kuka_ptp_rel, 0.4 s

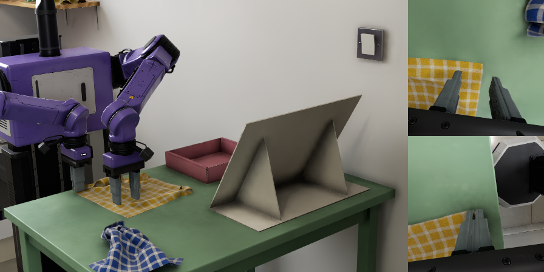R joints 105 33 67 133 -65 -84 31, 309 -65 19, 0 0 -100, -100 -1 0, 2. L joints 112 -3 55 68 -32 -80 -98, 539 -42 51, 1 0 -100, 4 -100 0, 44. Torso joints 663. Base. Camera 1954 -828 685, -77 57 -28, 60 80 -3

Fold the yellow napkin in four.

R: PTP_REL {A1 0.02, A2 -0.03, A3 0.00, A4 0.03, A5 -0.01, A6 0.00, A7 0.06}
R: GRIP(0.0)
L: PTP_REL {A1 -2.31, A2 -1.61, A3 -1.86, A4 -1.59, A5 -0.81, A6 2.55, A7 2.04}
